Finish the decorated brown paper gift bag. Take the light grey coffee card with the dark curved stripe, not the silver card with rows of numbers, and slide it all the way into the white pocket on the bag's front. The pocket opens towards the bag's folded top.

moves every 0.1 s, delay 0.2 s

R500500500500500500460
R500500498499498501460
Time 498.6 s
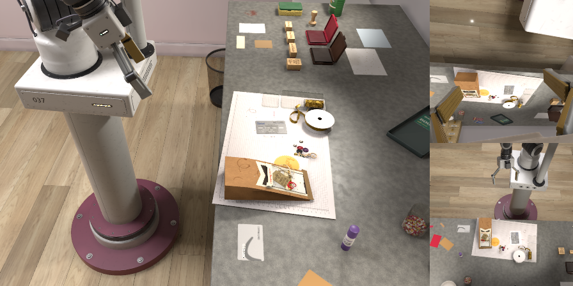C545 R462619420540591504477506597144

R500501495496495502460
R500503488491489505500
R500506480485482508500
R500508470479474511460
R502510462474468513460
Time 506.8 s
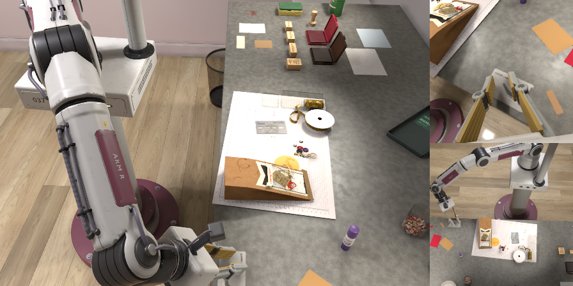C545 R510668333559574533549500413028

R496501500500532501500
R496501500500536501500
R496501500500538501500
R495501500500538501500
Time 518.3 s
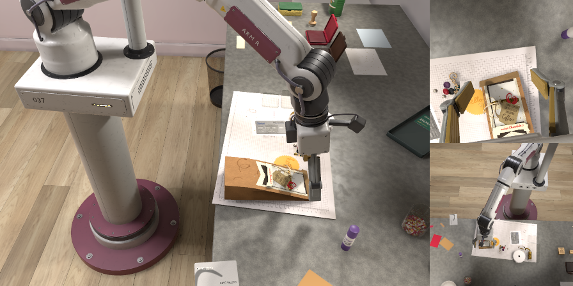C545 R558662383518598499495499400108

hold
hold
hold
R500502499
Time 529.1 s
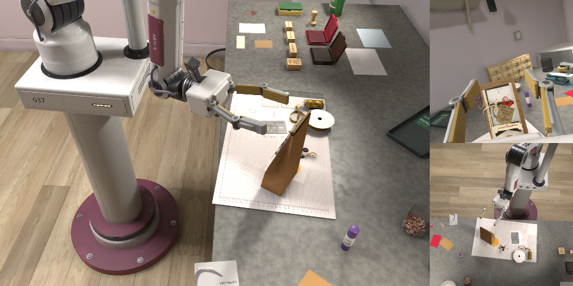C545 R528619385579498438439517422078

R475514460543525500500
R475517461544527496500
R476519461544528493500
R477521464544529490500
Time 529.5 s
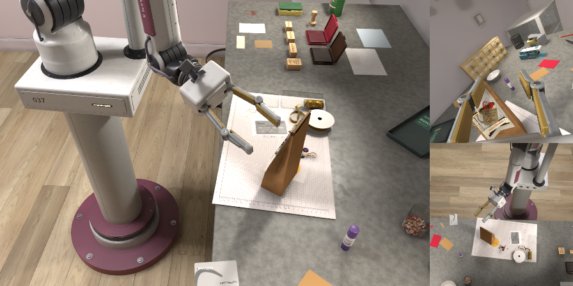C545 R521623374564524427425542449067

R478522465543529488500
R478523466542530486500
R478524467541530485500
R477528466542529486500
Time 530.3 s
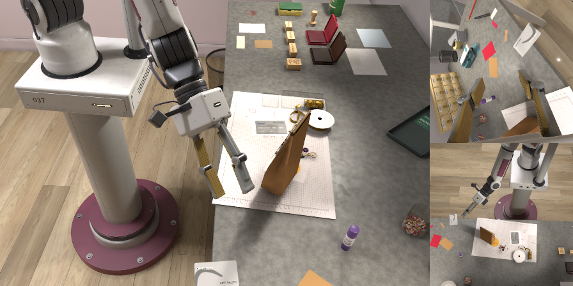C545 R507638352536573443440566546067

R490514486514503498500
R491513487511502499500
R492512488510502499500
R492512488510502498500
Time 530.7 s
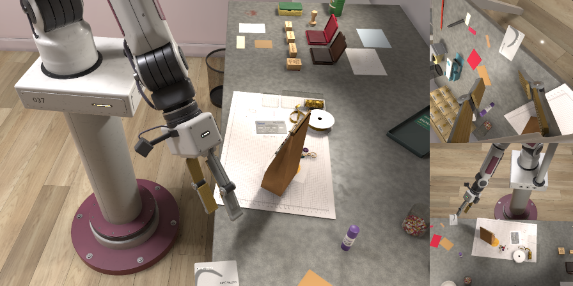C545 R503643346536582456446557562067

R493512488511501498500
R492512486512502497500
R488520481519507494500
R483528475528515490500
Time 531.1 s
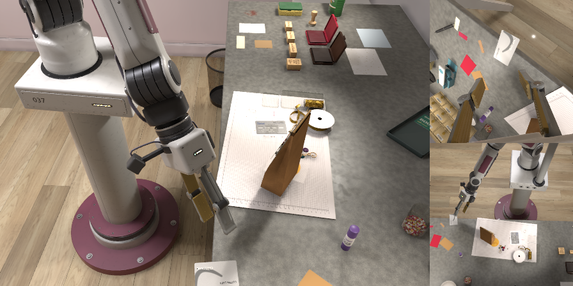C545 R501646343537586464448551568067

R480535471535522485500
R479538471539525482500
R480537474537525482500
R483535476534522482500
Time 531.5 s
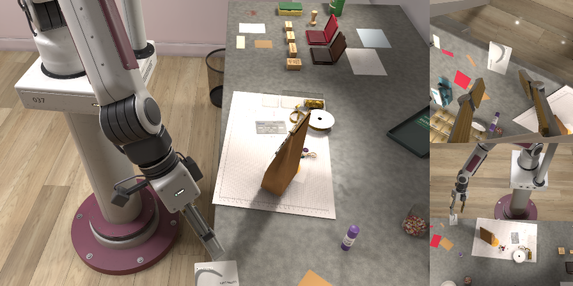C545 R496656336543589484468532589067

R487529482527517486500
R490523487519512489500
R494514493511507493500
hold
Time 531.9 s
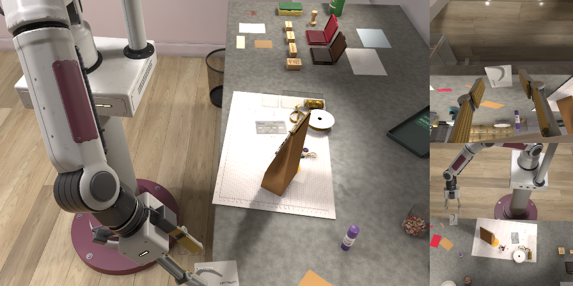C545 R491665329556583502491504599067

hold
hold
hold
R500503500
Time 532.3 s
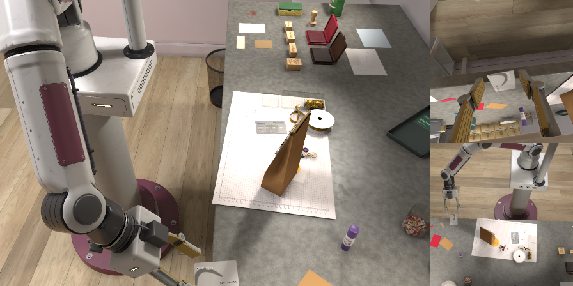C545 R490667328559581503494500600067

R500507500501500501500
R500511500
R500514500
R500513500
R500512500
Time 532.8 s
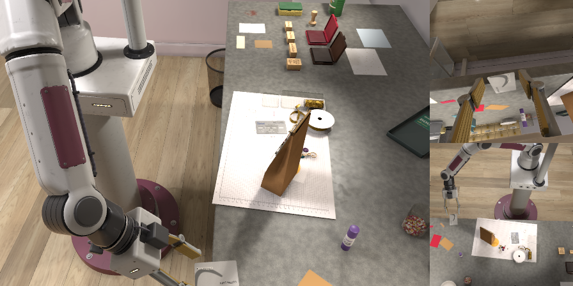C545 R490669328558581504494499600067

R500508500
hold
hold
R500500500500501500482
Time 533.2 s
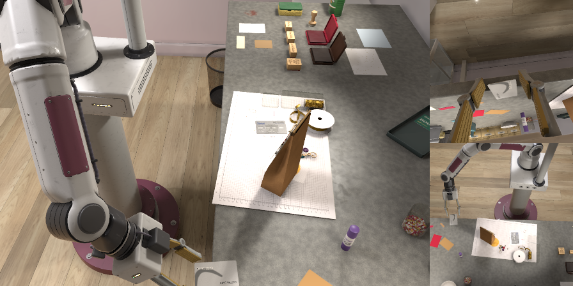C545 R490673328558581504494499600067

R500500500
hold
hold
hold
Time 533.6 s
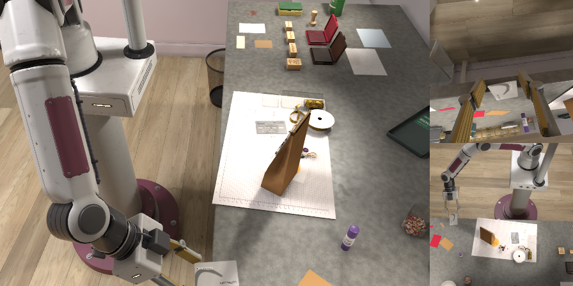C545 R490673328558581504495499600053

hold
R500500500499500500496
hold
hold
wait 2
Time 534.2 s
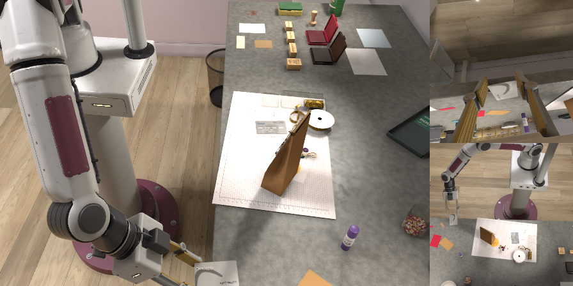C545 R490673328558581503495500600052

hold
R500497500
R501492501
R503484503
R505476506
R510470511
R515466515501499500500
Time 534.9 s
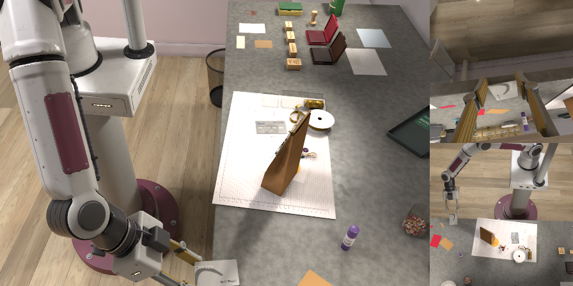C545 R490670329558581503495500600052

R517470518
R515475516
R510485512
hold
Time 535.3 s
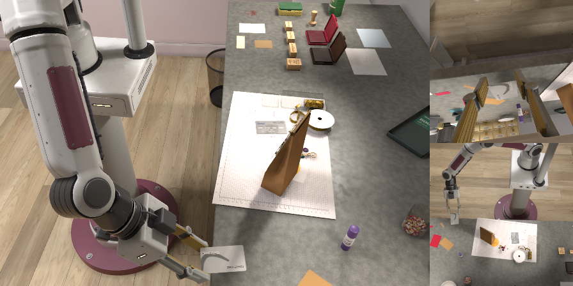C545 R495661333558581504494500600052

hold
hold
hold
R498497505499498501500
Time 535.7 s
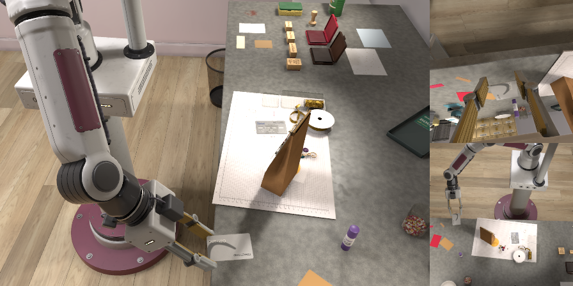C545 R497658335558581504494499600052

R497493513497495502500
R495484528492487505500
R495476541487478508500
R496467552481468510500
R500462556477461511500
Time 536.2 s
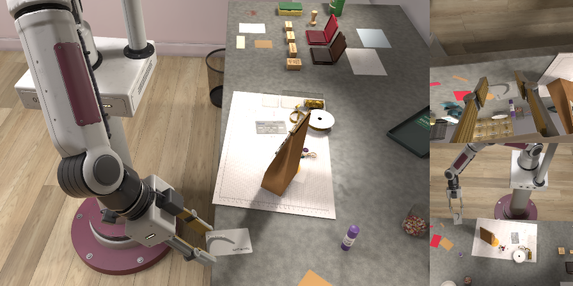C545 R496655340556583504487503599052

R504459555474456511500
R509459550472454511500
R514459543471453510500
R520459537470453508500
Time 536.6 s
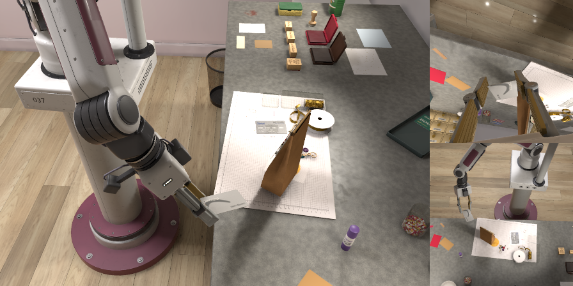C545 R496644356545589503450522583052

R526458531470453507500
R532458528470453506500
R538458525470453505500
R543458523469453504500
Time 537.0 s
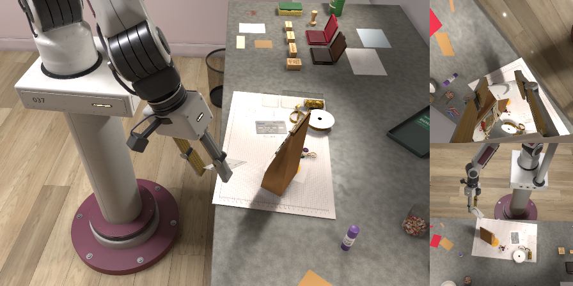C545 R502632367536593494415536540052

R549457521469454503500
R555456521468454503500
R561455520468455502500
R565455521467456502500
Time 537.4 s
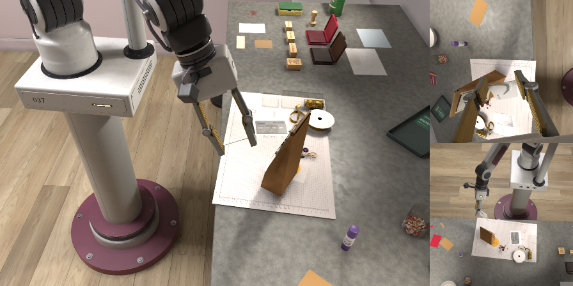C545 R517617375538590480409533476052

R565458519469459501500
R562463518472464500500
R550473514478472500500
R537482510485480500500
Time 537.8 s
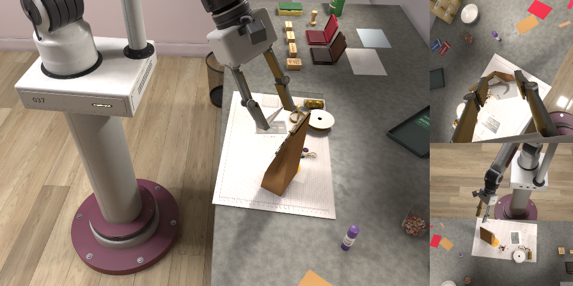C545 R534606380545584471426517435052

R522491505491489500500
R511496502
hold
hold
